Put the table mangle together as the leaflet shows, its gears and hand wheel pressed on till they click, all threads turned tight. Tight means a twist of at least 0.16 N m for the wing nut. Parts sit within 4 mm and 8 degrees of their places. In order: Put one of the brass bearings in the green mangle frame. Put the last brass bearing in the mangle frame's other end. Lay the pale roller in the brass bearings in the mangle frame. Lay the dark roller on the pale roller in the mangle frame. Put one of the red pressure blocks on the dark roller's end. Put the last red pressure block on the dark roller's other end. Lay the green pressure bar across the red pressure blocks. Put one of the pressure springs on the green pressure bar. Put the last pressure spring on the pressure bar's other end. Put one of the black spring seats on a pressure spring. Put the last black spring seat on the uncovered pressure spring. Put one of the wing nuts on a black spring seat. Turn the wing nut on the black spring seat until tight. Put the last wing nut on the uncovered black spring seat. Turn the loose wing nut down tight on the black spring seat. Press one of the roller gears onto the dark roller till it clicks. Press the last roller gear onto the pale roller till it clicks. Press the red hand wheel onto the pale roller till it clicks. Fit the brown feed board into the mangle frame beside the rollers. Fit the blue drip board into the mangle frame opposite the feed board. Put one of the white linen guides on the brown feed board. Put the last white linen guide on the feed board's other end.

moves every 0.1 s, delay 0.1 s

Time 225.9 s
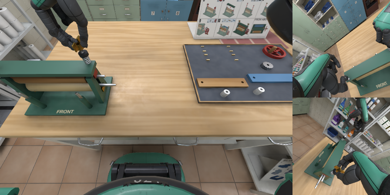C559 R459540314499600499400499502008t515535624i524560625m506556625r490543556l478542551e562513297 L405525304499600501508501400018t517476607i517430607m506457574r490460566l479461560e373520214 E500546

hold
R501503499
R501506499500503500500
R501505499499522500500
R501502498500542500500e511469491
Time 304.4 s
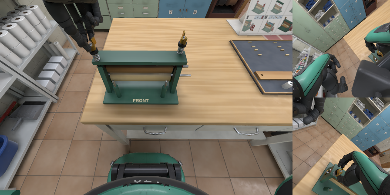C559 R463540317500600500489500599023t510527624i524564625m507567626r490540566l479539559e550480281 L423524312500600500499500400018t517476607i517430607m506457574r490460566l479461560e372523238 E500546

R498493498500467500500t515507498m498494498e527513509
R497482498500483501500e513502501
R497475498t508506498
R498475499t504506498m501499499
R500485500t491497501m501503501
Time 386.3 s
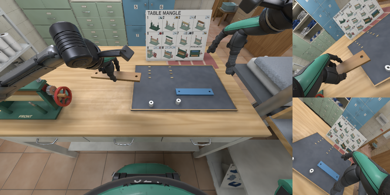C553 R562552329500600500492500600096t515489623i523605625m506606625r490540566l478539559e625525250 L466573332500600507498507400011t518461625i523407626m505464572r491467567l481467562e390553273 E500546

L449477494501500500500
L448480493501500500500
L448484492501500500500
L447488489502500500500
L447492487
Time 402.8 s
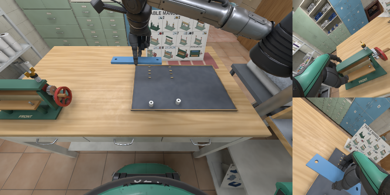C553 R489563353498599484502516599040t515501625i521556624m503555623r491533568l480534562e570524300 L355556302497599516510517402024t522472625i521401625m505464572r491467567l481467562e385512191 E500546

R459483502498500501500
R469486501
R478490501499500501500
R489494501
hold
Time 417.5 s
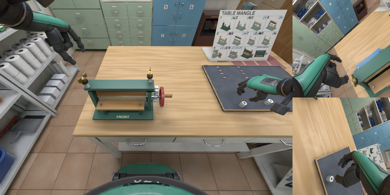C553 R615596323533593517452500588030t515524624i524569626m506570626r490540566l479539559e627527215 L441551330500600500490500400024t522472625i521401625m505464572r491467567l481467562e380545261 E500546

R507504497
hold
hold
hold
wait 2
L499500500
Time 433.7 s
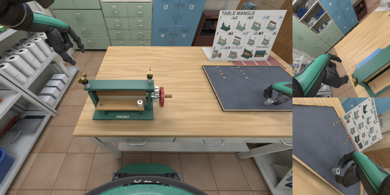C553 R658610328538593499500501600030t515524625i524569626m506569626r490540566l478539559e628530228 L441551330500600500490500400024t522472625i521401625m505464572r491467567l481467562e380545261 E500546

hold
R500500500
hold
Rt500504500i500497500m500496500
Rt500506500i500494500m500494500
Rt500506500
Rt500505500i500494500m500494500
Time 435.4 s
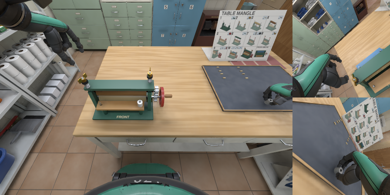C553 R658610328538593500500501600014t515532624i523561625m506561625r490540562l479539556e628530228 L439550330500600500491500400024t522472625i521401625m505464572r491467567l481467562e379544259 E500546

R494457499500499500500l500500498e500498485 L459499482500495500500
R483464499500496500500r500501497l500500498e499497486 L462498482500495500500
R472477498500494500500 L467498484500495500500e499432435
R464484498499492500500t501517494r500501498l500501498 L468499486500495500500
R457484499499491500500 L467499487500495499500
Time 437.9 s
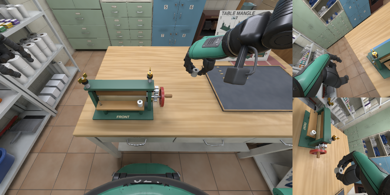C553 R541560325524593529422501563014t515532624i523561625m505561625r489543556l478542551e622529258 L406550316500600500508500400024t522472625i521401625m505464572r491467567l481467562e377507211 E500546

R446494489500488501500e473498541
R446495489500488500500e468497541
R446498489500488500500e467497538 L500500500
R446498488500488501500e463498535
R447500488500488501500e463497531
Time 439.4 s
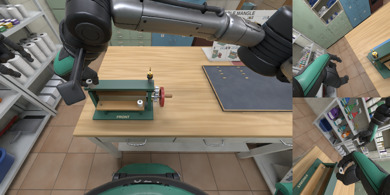C553 R457557309503593536400502505014t515532624i523561625m505561625r489543556l478542551e562524302 L406550316500600500508500400024t522472625i521401625m505464572r491467567l481467562e377507211 E500546

R491499498
R498499499501499501500
hold
hold
Rt500517494m500492497
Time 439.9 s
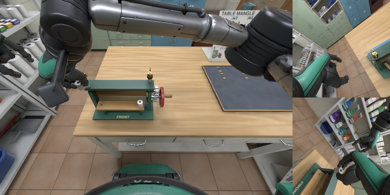C553 R451557308501593537400501500014t515532624i523561625m505561625r489543556l478542551e557525302 L406550316500600500508500400024t522472625i521401625m505464572r491467567l481467562e377507211 E500546

hold
R501507501499500500500
R501518501
R501529501498500501500
R501535501498500501500
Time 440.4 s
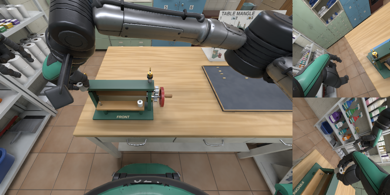C553 R451560308501593536400501500014t514532624i523560625m506561626r489543556l478542551e557527302 L406550316500600500508500400024t522472625i521401625m505464572r491467567l481467562e377507212 E500546

R502537502498500500500
R502538503498500500500e505517499
R501535506498500501500e505515499
R501530511498500501500
R501522514
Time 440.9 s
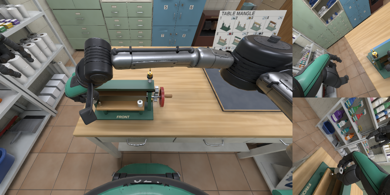C553 R452579309500595532400500500014t514532624i523560625m506561626r489543556l478542551e560536302 L406550316500600500508500400024t522472625i521401625m505464572r491467567l481467562e377507211 E500546

R500513515
R500506510t503517494m500491496
R500501504
hold
hold
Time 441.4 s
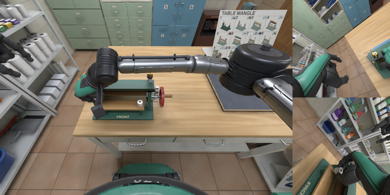C553 R452586315499595531400499500014t514532624i523560625m506561626r489543556l478542551e560540301 L406550316500600500508500400024t522472625i521401625m505464572r491467567l481467562e377507211 E500546

R501500500502500501500
R502502499503501501500
R502504498502501501500
R501505499
R500505500
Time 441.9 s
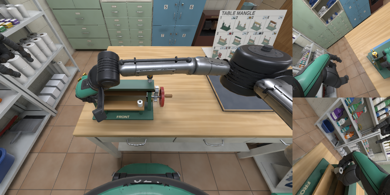C553 R452587314499594534400498501014t515532624i523560625m506561626r489543556l478542551e561540301 L406550316500600500508500400024t522472625i521401625m505464572r491467567l481467562e377507211 E500546

R500505500
R500504500
hold
hold
hold
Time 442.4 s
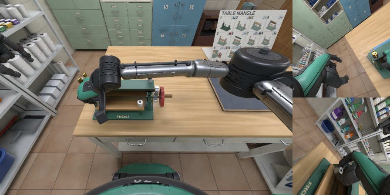C553 R452589314498594534400498501014t515532624i523561625m506561626r489543556l478542551e561541301 L406550316500600500508500400024t522472625i521401625m505464572r491467567l481467562e377507211 E500546

R500506500
R500511500
R500509500
hold
hold
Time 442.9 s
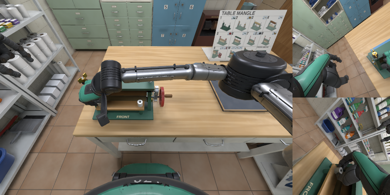C553 R452592314498594534400498501014t515532624i523561625m506561625r489543556l478542551e561543301 L406550316500600500508500400024t522472625i521401625m505464572r491467567l481467562e377507211 E500546

hold
Rt501508498i499496499m500495498
Rt500501500i500500501m500499500
Rt500499500i500501500m500501500
Rt500499500i500501500m500502500
Rt500498499i500502499m500502499
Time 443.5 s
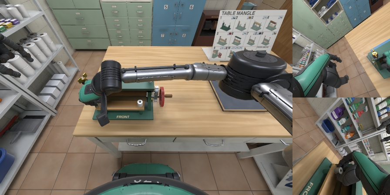C553 R452592314498594534400498501017t515530624i524562626m506562626r489543556l478542551e561543301 L406550316500600500508500400024t522472625i521401625m505464572r491467567l481467562e377507211 E500546

Rt500498500i500503500m500503500
Rt500496500i500504500m500504500
R500500500t500498500m500504500r500499502l500499501
Rr501496503l501498505
Ri500501500m500501500r500499505l500499504
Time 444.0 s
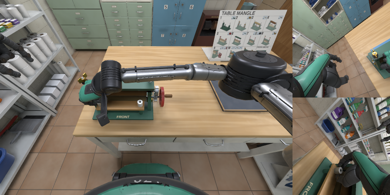C553 R452592314498594534400498501025t515527624i524566626m506567625r490542557l478541551e561543301 L406550316500600500508500400024t522472625i521401625m505464572r491467567l481467562e377507211 E500546

R500494499r500499503l501498504
R500482497r500500506l501499504
R500472491r500499505l501499504
R501469483
R500464482r500500502e498480502
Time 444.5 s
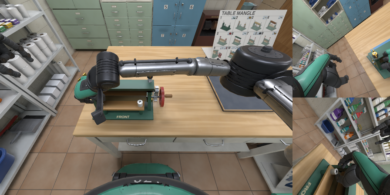C553 R452584312498594534400498501025t515527624i524567626m506568626r490540564l479539558e561540301 L406550316500600500508500400024t522472625i521401625m505464572r491467567l481467562e377507211 E500546

R500456490l500500501e497475502
R500453497r500500501e497475502
R501456499e497478501
R500463500
R500472500
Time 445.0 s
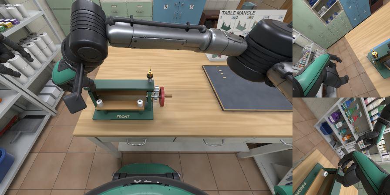C553 R452562308498594534400498501026t515527624i524567626m506568626r490540566l478539560e560529302 L406550316500600500508500400024t522472625i521401625m505464572r491467567l481467562e377507211 E500546

R500484500
R500492500
R500498500
hold
hold
hold
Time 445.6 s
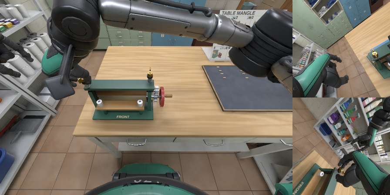C553 R452556308498594534400498501026t515527624i524567626m506568626r490540566l478539560e559525302 L406550316500600500508500400024t522472625i521401625m505464572r491467567l481467562e377507211 E500546

R509495496t500496501i500503500m500503500 L495496490t497511500i494505500m501492502r499493499l498494498
R518490492t500491501i500509500m500508500 L489493479t494518495i494511497
R524485489t500486501i500514500m500513500 L485490470t494517497i495509498
R525485489t500485500i500515500m500515500 L483488466t496505498i499509501m500498499r500499499l500499499
R521488491 L482488466t498506497i499503495m500499500r500499500l501500500
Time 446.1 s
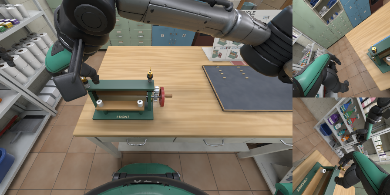C553 R458552306498594534400498501041t515519625i524575626m506575626r490540566l478539560e565524301 L402547308500600501508501400038t517487622i516411623m506457574r490460566l479461560e381505201 E500546

R514491494 L483490469t500501500i500504500m499500500l500501500
R507495497500500499500 L486492475t500495502i500509499m500500498r500499498l500500498
L490494482t500503500i500499497m500500501r499500500l499500500e507510485
L494497491t500500498i500499499m500500501l500500501e501509494
Lt500494496i501503499m500500499r500500499l500500499
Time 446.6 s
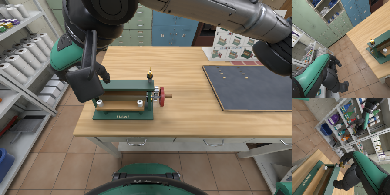C553 R465549303498594534400498501062t515509625i524585626m506585626r490540566l478539560e570523300 L394542293500600501508501400036t516489622i515419621m506456573r490460565l478461559e389509186 E500546

L500500500t499502497i500497498m500501500r500500501l501500500
Lt500499500i500503499r501500500
Lt500507498i499495497m500500501r500500501
Lt500498499i500503499
Lt501490498i501509498m500500497r500500497l500499498
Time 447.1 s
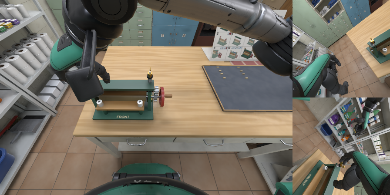C553 R465549303499594534400498501062t515509625i524585626m506585626r490540566l478539560e570523300 L393542293500600500508500400036t515489619i515418620m506457574r490460566l479461559e389510186 E500546

Lt501483497i502516497r500500497l501500497
Lm500500497r500500497l501500497
Lm500500497r500500497l501500498
Lt500498500i500501500m500500497r500500497l500500498
Lm500500497r500500497l500500498
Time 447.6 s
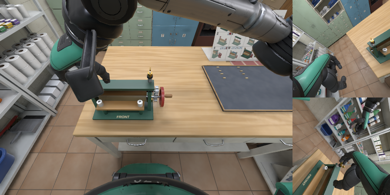C553 R465549303499594534400498501062t515509625i524585626m506585626r490540566l478539560e570523300 L393542293500600500508500400013t516473616i517433616m506457570r490460562l479461556e389510186 E500546

Lm500500497r500500497l500500498
Lm500500497l500499498
Lm500500497r500499497l500499498
Lm500500497
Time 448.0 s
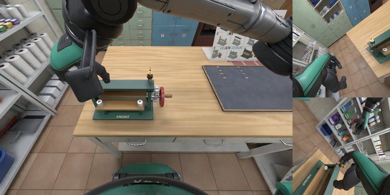C553 R465549303499594534400498501062t515509625i524585626m506585626r490540566l478539560e570523300 L393542293500600500508500400014t516473616i517432616m506457566r490460559l479460553e389510186 E500546

Lm500499498l500499499
Lr499499499l500499499
Lm500499499l500499499
Lr499499499
Lr500498499
done
